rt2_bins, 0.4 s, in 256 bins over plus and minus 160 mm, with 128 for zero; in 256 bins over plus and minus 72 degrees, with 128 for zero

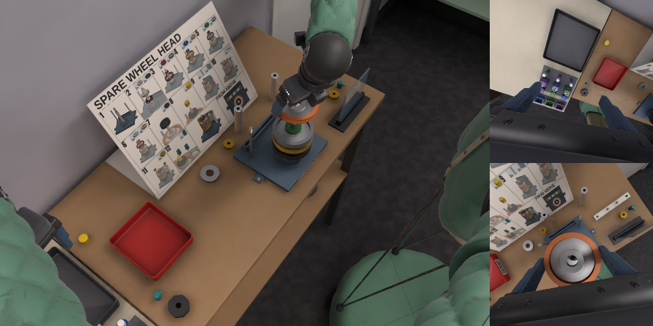R 527 6 1085, 29 -17 -94, -50 -87 0, 99. L 708 594 1186, 0 0 -100, 0 -100 0, 110. Camera 298 659 1903, 26 -47 -84, -88 -47 -1

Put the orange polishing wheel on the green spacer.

0 128 128 118 128 128 128 47 128 128 128 128 128 128 0
